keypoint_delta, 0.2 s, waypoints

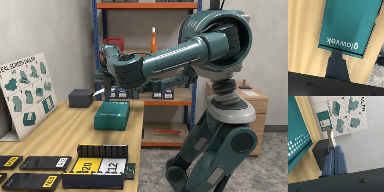R -149 342 1209, -100 6 3, -6 -100 1, 0. L -157 330 1000, -12 98 13, 99 13 -3, 0. Base. Camera 1252, 0 30 95, 100 0 0

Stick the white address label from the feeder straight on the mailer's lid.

R542505425501505503500496503 L500500501500501498500501499 B500500500
